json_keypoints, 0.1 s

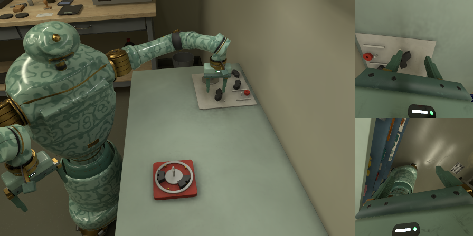R 433 -269 130, 0 0 -100, 0 -100 0, 110. L 473 490 91, 1 -1 -100, -76 -65 0, 58. Base. Camera 992 -273 748, -53 52 -67, 73 68 -4
{"right": {"points": [433.6, -269.1, 250.4, 433.4, -204.1, 130.4, 433.6, -334.1, 130.4]}, "left": {"points": [472.0, 491.3, 211.4, 442.9, 464.8, 91.4, 502.6, 515.6, 91.3]}, "base": [0.0, 0.0, 0.000]}

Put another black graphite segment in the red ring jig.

{"right": {"points": [433.7, -269.2, 250.3, 433.5, -204.3, 130.2, 433.7, -334.3, 130.4]}, "left": {"points": [461.4, 530.9, 207.8, 429.0, 510.5, 87.5, 495.5, 551.9, 88.1]}}
